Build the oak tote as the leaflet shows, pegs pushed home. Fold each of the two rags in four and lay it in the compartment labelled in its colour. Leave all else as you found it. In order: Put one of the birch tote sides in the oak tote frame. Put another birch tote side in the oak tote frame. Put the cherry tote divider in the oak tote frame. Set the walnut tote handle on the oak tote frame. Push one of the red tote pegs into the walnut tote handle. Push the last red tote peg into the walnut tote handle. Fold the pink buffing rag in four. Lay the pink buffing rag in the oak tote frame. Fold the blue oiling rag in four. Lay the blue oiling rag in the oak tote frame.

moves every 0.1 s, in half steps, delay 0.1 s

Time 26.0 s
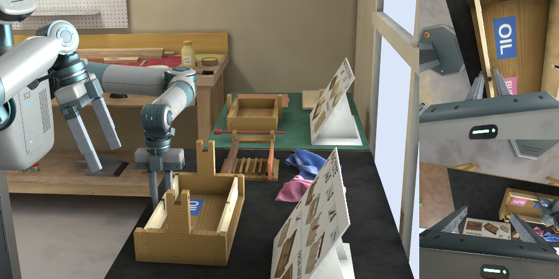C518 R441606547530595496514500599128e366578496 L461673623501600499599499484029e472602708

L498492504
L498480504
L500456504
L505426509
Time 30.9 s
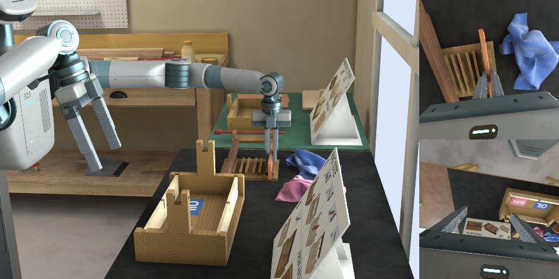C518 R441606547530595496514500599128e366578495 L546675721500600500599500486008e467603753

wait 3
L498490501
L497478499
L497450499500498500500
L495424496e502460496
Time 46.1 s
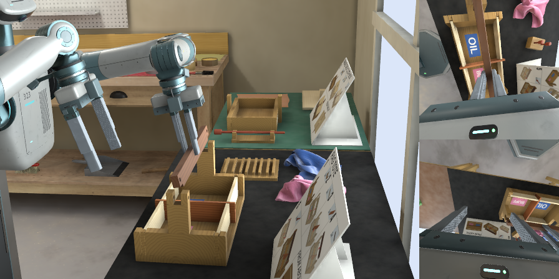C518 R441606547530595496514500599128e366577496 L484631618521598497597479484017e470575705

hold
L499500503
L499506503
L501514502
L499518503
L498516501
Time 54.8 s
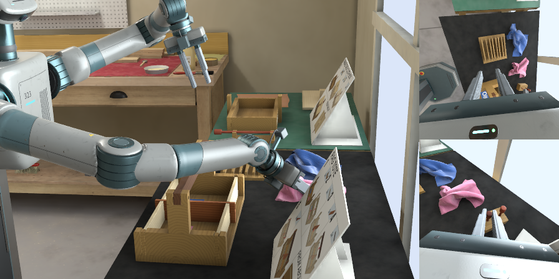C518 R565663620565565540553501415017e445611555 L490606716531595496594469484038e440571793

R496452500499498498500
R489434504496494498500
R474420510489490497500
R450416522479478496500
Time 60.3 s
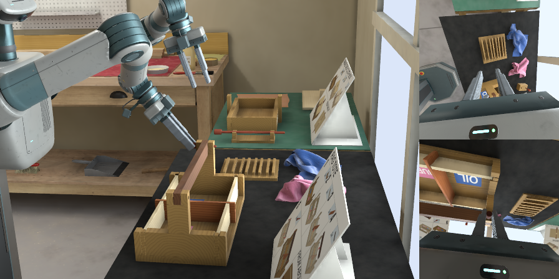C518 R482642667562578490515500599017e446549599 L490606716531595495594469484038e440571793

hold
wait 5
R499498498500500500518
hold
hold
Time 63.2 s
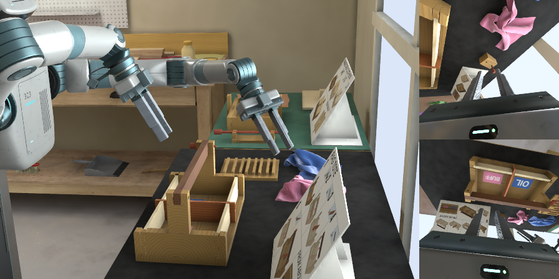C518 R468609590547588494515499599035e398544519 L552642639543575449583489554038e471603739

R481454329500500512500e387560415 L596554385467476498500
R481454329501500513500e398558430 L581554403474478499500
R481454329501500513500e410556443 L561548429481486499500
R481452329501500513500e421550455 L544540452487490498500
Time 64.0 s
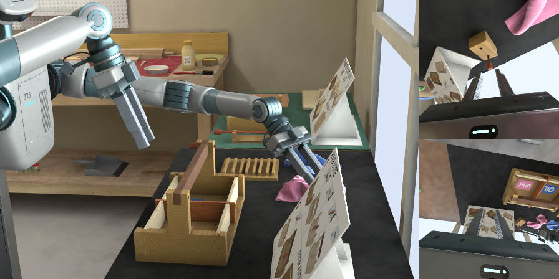C518 R463595534534594497514498599035e369561500 L571656617551564443575500566038e471613711

R491470399
R494478432499500505500
R496486465
hold
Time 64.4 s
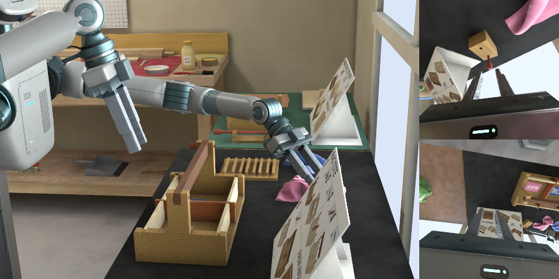C518 R462591520531595497514498599035e367562499 L571656617551564443575500566038e471613711

hold
hold
hold
hold
R499496505 L496496505
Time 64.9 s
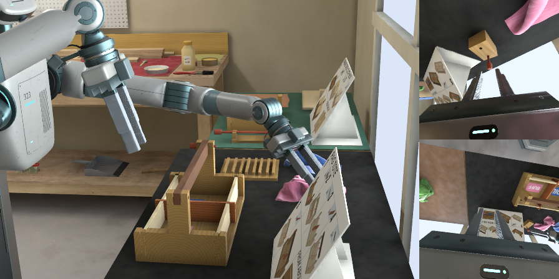C518 R462591519530595496514499599035e367562499 L571656617551564443575500566038e471613711

R500496507 L497496506
hold
hold
hold
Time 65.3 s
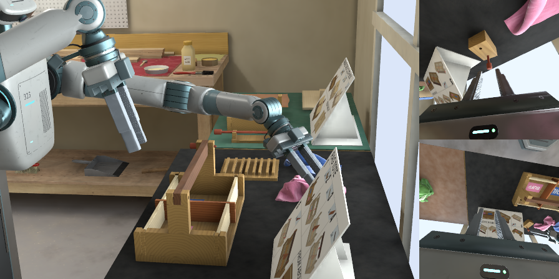C518 R462591520531595496514499599035e367562499 L571656618551564443575500566038e471613712

hold
L500504500
L504510495
L510524490
L516532484
L519536480
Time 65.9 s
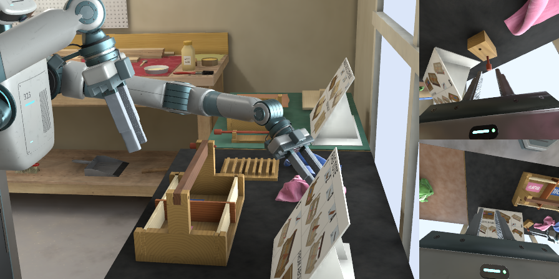C518 R462591520531595496514499599035e367562499 L572658617551564443575500566038e470614707

L518530483
L511520487
L506512494
hold
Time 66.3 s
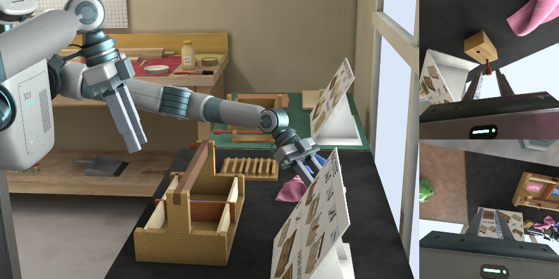C518 R462591519530595496515499599035e367562500 L575663613551564442575500566038e469615697

hold
hold
L495496503500498500462
hold
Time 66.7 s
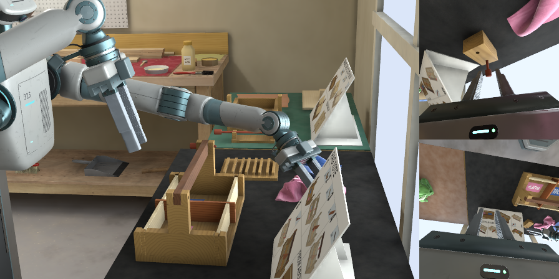C518 R462591520531595496514499599035e367562500 L576664613551564443575500566037e468615696

hold
hold
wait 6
L495490503
L495482503
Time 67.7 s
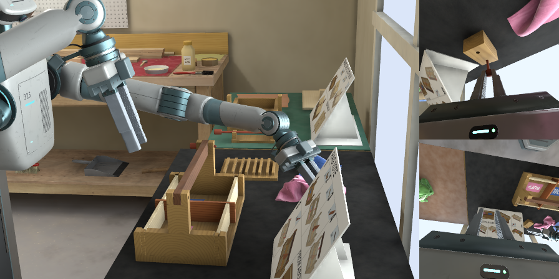C518 R462591520531595496514499599035e367562500 L576664613551564443574500567016e468615696

L495466503
L493452504501502497500
L479436500502504496500
L463424496506508490500e516472553
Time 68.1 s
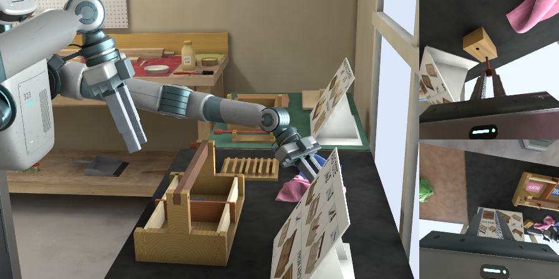C518 R462591519531595496514499599035e367562500 L576659613551564443574500567016e469612699

L438422489511516482500
L413426481518524476500
L384440474523530468500
L364448467528534464500
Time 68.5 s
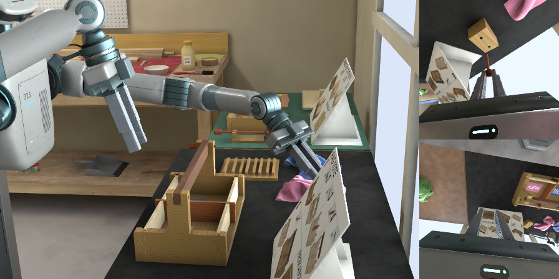C518 R462591520531595496514499599035e367562499 L566647611553563443579487560016e472608713

L347458463531540457500
L339458461534542455500e504466544
L336458458535544452500
L332456456535544452500
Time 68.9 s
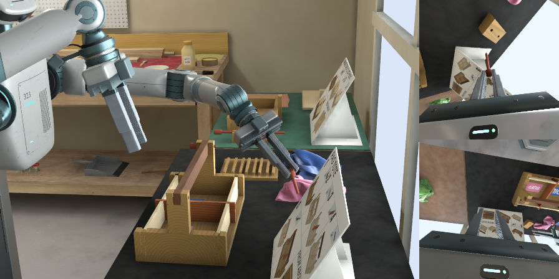C518 R462591520530595496514499599035e367562500 L543640604556560443583459538016e472603722

L330456457537546451500
L329456455537546451500
L329456455537546451500e502438467
L331456454537544451500e499426450
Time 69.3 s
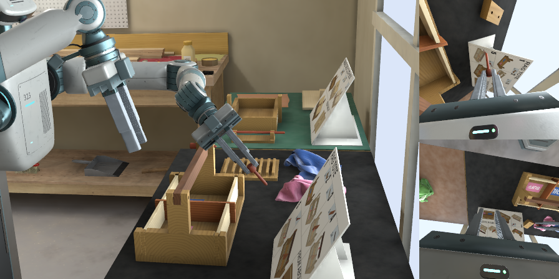C518 R462591520530595496514499599035e367562500 L516633597557556440573432507016e473595722

L329458455537544451500e497420442
L329462455537544451500e491420424
L330468457537544451500e485418414
L330476457537544451500e478416402
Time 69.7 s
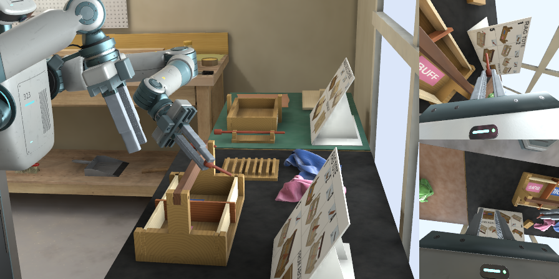C518 R462591519530595496514499599035e367561500 L488626589557553437550417475016e472582711

L330494457537544451500
L333510457537544451500
L345532459533540453500
L363556466530536460500
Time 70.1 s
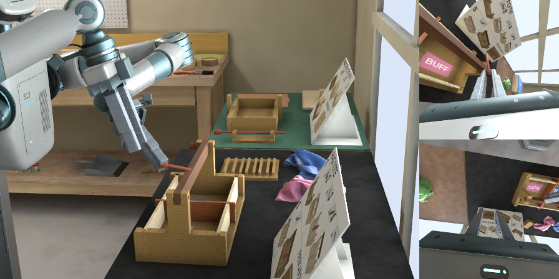C518 R462591520530595496514499599035e368561500 L461626581556550434516416449016e467571692

L399568472523528468500
L438572480517520477500
L476560486511512487500e487520457
L504542491505508493500
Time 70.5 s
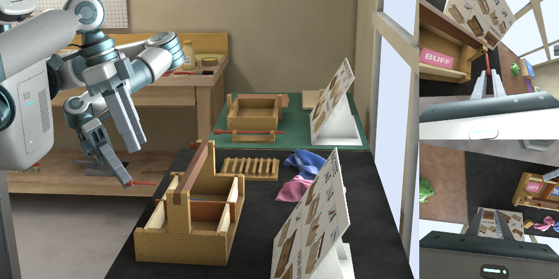C518 R462591519531595496514499599035e368561500 L445637576555549432492422438016e463573678

L518520495
L520508498
hold
L505498501
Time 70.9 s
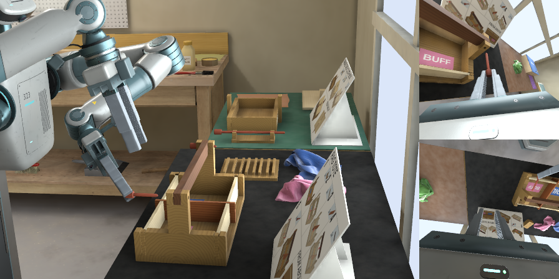C518 R462591520530595496514499599035e368561500 L448641575554549432489423437016e463574679

L501498502
hold
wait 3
L501498502
hold
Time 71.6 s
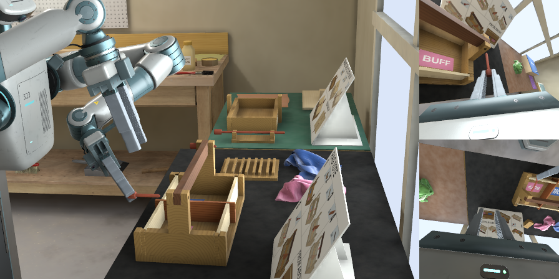C518 R462591520531595496514499599035e368561500 L448641575554549432489423437016e463574679

hold
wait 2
L503500501
L508500502
L517500502
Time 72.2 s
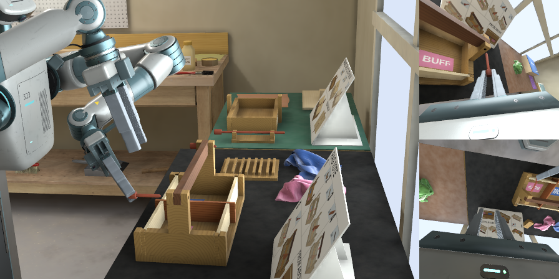C518 R462591520531595496514499599035e368561500 L449641575554549432489423437016e463574679

L522500501500502500500
L522500501
L521500500
L522498499
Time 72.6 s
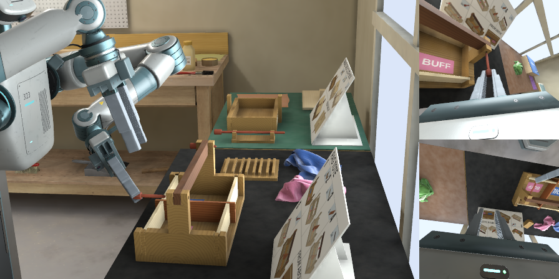C518 R462591520531595496514499599035e368561500 L452641574553549431489423437016e464574682

L530498497
L541498495
L550498495
L552498494
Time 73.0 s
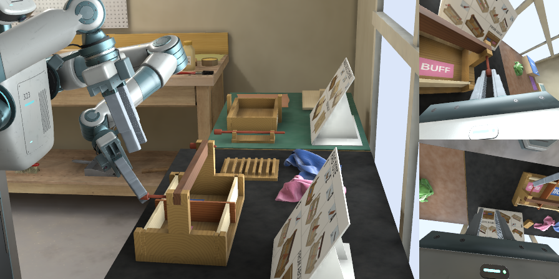C518 R462591519531595496514499599035e368561500 L458642574553549431489424437016e466575685

L550496495
L541496495
L530496497
L518498499
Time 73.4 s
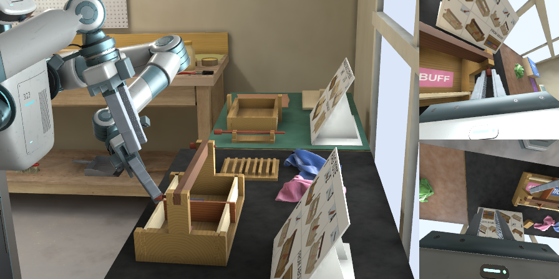C518 R462591520531595496514499599035e368561500 L466641572553549431489424437016e467575688

L512498500e499498498
hold
hold
hold
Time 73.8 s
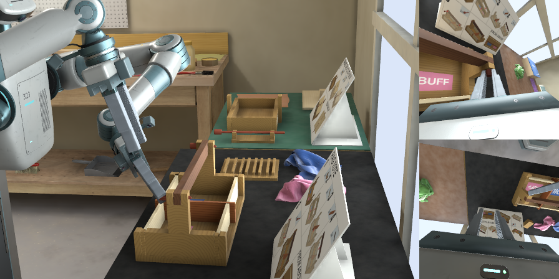C518 R462590520531595496514499599035e367561500 L467641572553549431489423437016e467574688

hold
hold
L499498503500500500500
hold
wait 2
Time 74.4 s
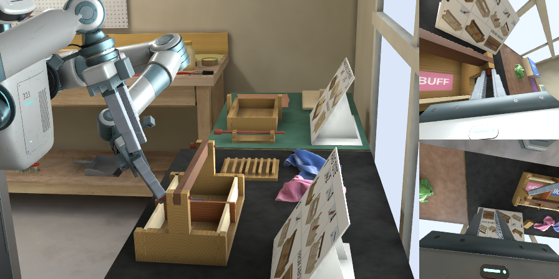C518 R462591520530595496514499599035e368561500 L467642572553550431489424436016e467574688

hold
hold
L499498503
hold
L499498503500500500518
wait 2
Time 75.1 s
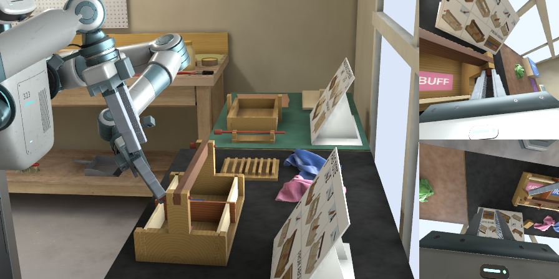C518 R462591520531595496514499599035e368561500 L467642572553550431489424436032e467574688

hold
hold
L494494506
L489492509499498498500
L477474516
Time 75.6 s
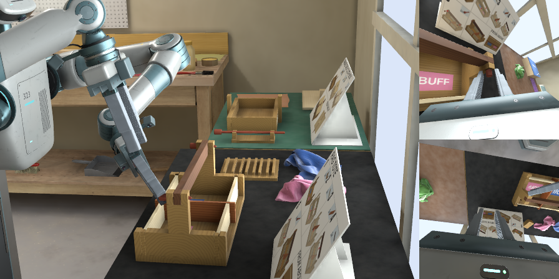C518 R462591520531595496514499599035e368561500 L467641572553550431489424436034e467574688

L466450522
L465420523
L467396519
L477396513
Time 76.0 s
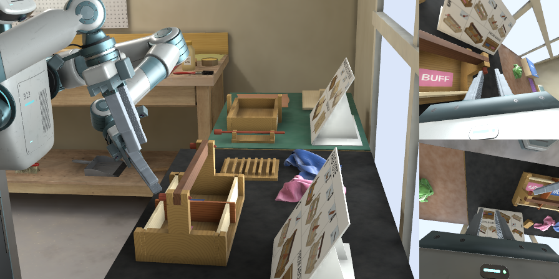C518 R462591520530595496514499599035e368561500 L463633575554549431489423437034e466569689

L488412507e481430515
L493442504e487454510
L498468501e491472505
L499486503e498492501
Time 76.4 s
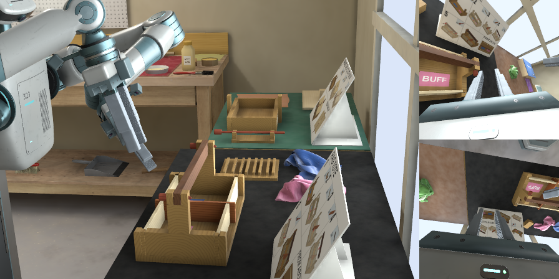C518 R462591520531595496514499599035e368561500 L460619576553549431489424437034e463556692

hold
hold
hold
hold
B505502500
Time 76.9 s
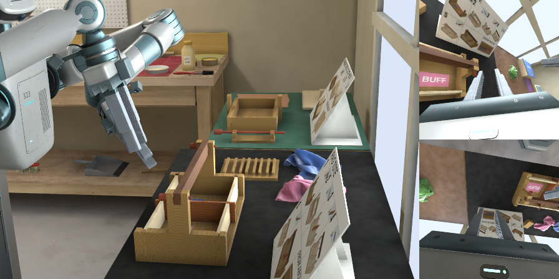C518 R462591520531595496514499599035e367561499 L461619576553549431489423437034e463556692

B514505500
B525509500
B534512500
B542515499
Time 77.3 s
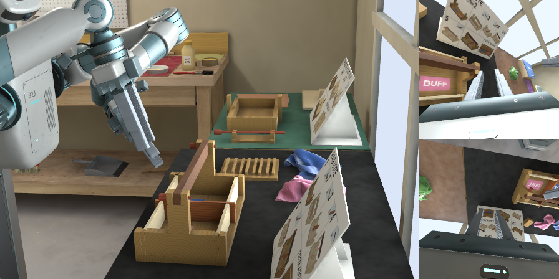C518 R471591521531595496514499599035e377561502 L469619578554549431489424436034e472556694

B548517499
B553519499
B557520500
B559521500
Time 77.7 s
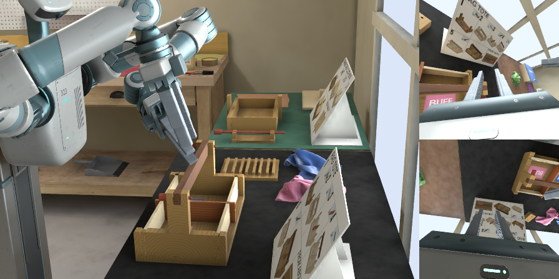C518 R493591526531595496515499599035e398561506 L491619582553549431489423437034e494556698

B558521500
B556520499
B553519499
B548517499
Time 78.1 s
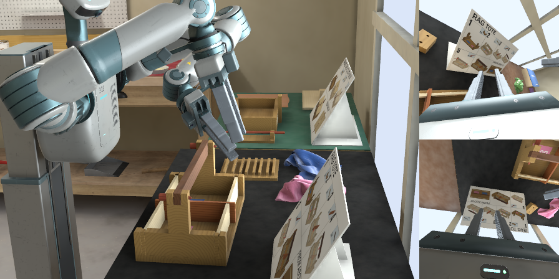C518 R517591530530595496515499599035e422561511 L516619587553549431489423437034e518556703

B541515500
B534512500
R495496503 B525509500
B515505500
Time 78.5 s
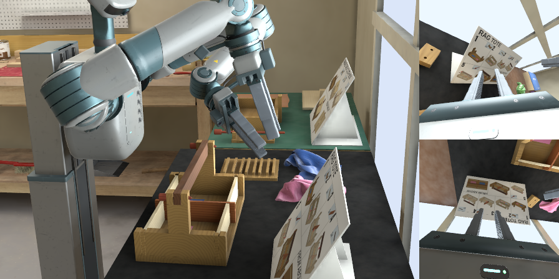C518 R532591533530595496515499599035e437561514 L531619590553549431489423437034e533556706

hold
hold
hold
hold
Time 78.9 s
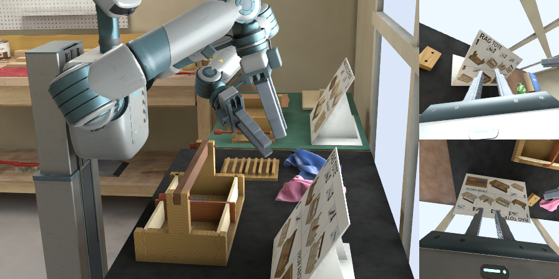C518 R532590533531595496515499599035e438561514 L531619590553549431488424437034e534556706

hold
hold
hold
hold
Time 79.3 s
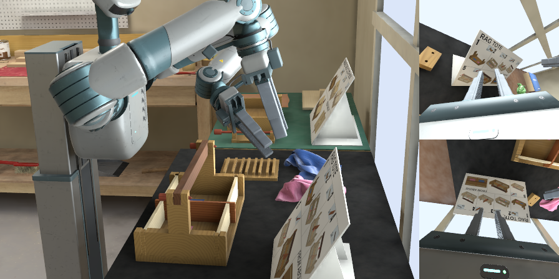C518 R534591534530595496515499599035e439561514 L532619590553549431489423437034e534556706

hold
hold
hold
R504502516 L508504514499494505500
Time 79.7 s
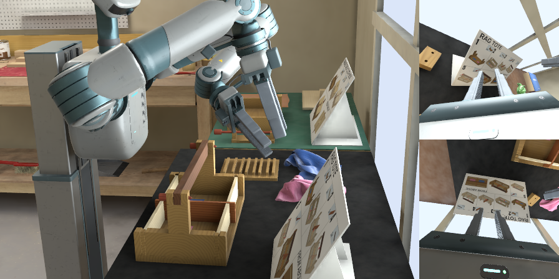C518 R533591534531595496515499599035e438561514 L532619590553549431489423437034e534556706

R510506533501502502500 L520510530497486511503
R521516564500502504500 L542524557497474523500
R533524594502502508500 L561536583496462532500
R546534626503504510500e580460535 L581550610494448545500
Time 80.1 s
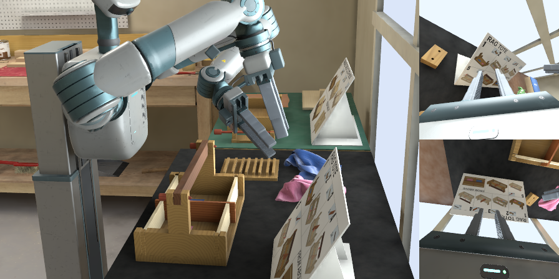C518 R536593541529596496516499599035e443559516 L537622597556554437504422437037e537559712

R557542647504504511500e598454546 L596558627491440553500
R558546658504506511500e612452558 L602562638492434558500
R559546664505504513500e618458566 L602566642493432560500
R558548662505504513500e624464576 L600568643493430560497
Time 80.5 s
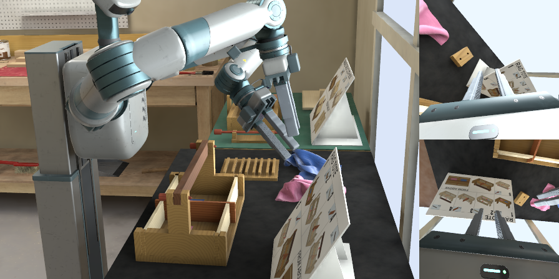C518 R546600566522598497519499598035e460551524 L553633618556569454548428451037e541567728

R558548662505504513500e627470584 L599566641493430560500
R558556658504504511500e624482588 L599564641493430560500
R555564653504504511500e622494592 L597564641491430561500
R552582643505504509500e618512589 L597564641491430561500
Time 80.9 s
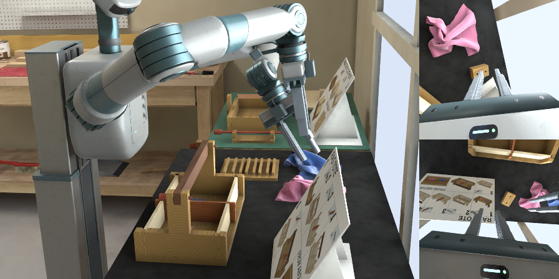C518 R555610591514599499521498598035e480547539 L570644641544585470584449480034e542575745

R549598633505504509500e611526586 L593564638491432561500
R545614624505504509500e605540583 L594562635493432560500
R542624619505504509500 L589562631493434557503
R542628614504504507500 L579562618495440551500
